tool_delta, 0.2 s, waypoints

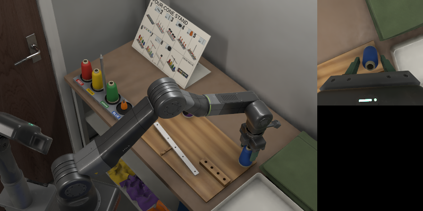R 366 1385 952, 0 100 0, 36 0 -93, 62. Base. Camera 1469, 1 76 65, 100 -1 0

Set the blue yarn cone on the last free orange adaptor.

R500500500500500500479 B500500500
